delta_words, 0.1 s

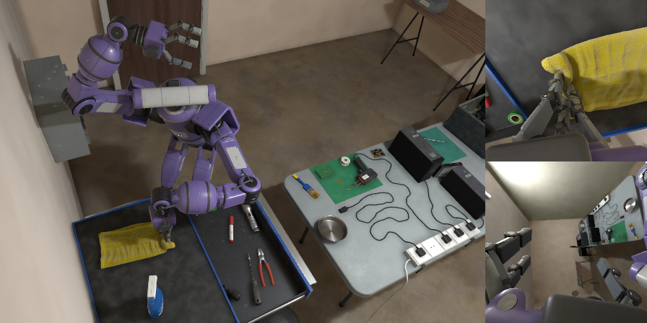R -76 750 1087, 97 22 -6, -20 95 24, 128. L -169 1415 777, 0 100 -1, -94 0 -33, 4. Camera 1555, 8 76 64, 99 -11 0

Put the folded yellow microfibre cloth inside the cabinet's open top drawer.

R right 0 L left 8 up 37 near 4 tipnear 2 cw 2 close 4
